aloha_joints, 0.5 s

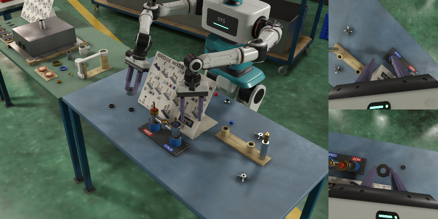R joints 94 20 -97 66 -100 72 -132, 663 -123 163, 36 1 -93, 3 -100 0, 48. L joints 99 24 -99 48 -87 90 -105, 640 272 201, 7 9 -99, 78 -62 0, 62. Torso joints 381. Base. Camera 1538 1085 1168, -54 -59 -61, -74 68 0
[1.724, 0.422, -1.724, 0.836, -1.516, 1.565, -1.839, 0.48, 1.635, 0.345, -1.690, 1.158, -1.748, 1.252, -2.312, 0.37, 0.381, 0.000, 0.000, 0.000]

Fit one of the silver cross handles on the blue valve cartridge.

[1.664, 0.586, -1.718, 0.760, -1.449, 1.559, -1.433, 0.48, 1.686, -0.003, -1.635, 0.860, -1.691, 1.322, -2.390, 0.29, 0.381, 0.000, 0.000, 0.000]
